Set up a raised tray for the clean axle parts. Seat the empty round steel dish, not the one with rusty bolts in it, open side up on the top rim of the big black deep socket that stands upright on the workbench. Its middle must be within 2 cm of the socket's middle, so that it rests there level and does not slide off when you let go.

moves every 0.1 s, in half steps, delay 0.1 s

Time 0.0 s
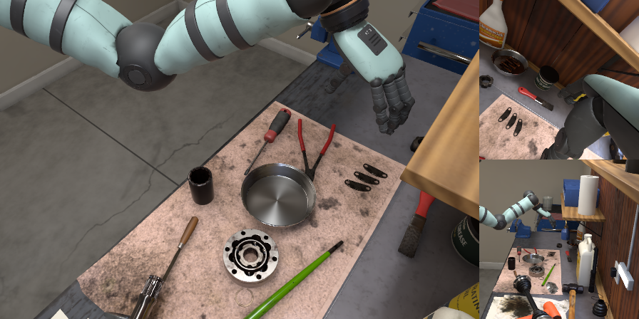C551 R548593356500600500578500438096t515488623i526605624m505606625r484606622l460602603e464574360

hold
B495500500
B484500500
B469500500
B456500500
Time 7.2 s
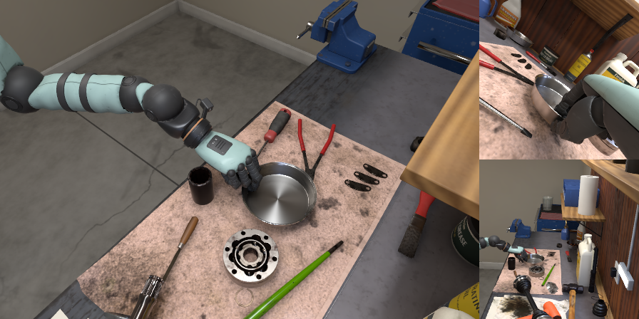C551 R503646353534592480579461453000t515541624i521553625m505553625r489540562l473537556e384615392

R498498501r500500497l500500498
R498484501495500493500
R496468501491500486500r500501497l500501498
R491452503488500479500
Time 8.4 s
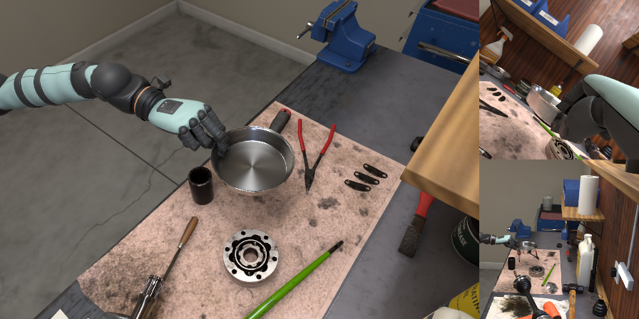C551 R486619356558575468566434465000t515542624i521554626m505553626r488543556l472540551e360620395

R428498507499498498500
R444502505
R457502505
R478500504
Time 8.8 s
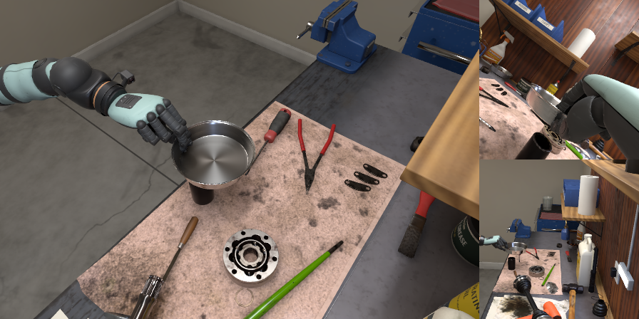C551 R469619357558575469567434466000t515542624i521554626m505553626r488543555l472540551e341620397

R494500502
hold
hold
Rt506528486i498481492m500483490
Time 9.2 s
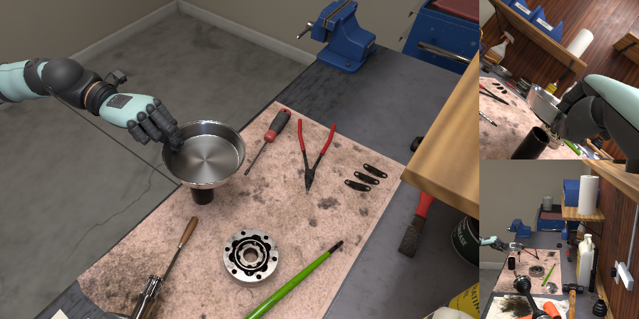C551 R467619358558575469567434466000t515542624i521554626m505553626r488543555l472540551e340620397

R500498500497500499500
R493504498
R484516497499500498500
R480526499500500496500
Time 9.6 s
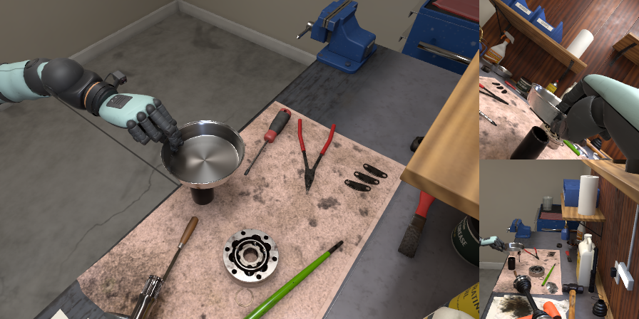C551 R466619358558575468567434467000t515541624i521554626m505553626r488543555l472540551e340620397

R487530499
R491528499
R497520499
R499512498
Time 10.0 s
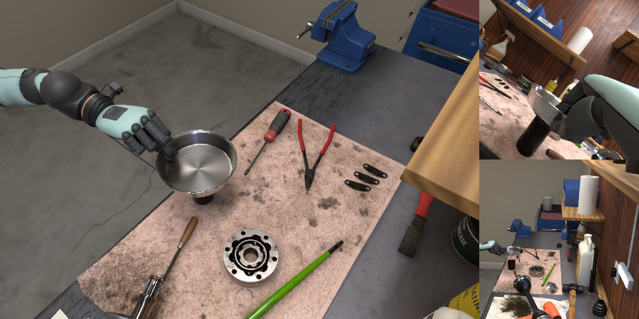C551 R463626357559574468566433466000t515541624i521554626m505552626r488543555l472540551e335619398

R500504500
hold
hold
hold
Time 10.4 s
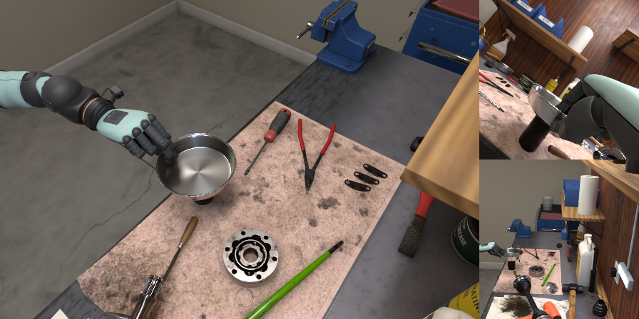C551 R463627357559574468566433466000t515541624i521554626m505552626r488543555l472540551e334619398

hold
hold
R502498499
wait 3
R502500499t503515494i499490496m500491495
Rt500499500i500499500m500499500
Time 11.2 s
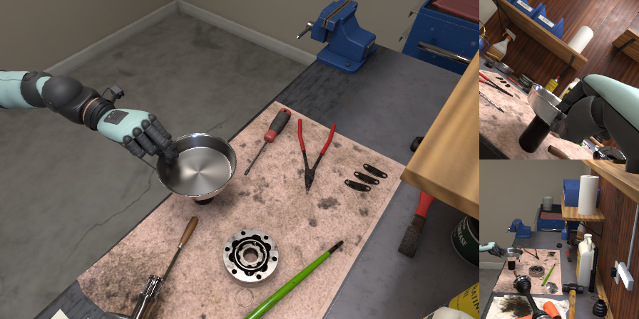C551 R463628357559574468566433466000t515541624i521554626m505553626r488543555l472540551e335619398

Ri500501500m500501500
hold
Rt500500499i500501499m500501499
Rm500501500
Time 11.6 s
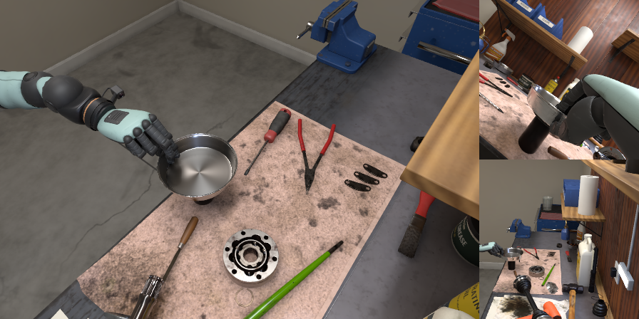C551 R463627357560574468566433466001t515539624i521556626m505554626r488543555l472540551e335619398

Rt500495500i500505499m500505499
Rt500490500i501509499m500510499r500498505l500499504
Rt500490501i501508500m500508499r500499505
Rt500496500i500503500m500504500r500499505l500499504
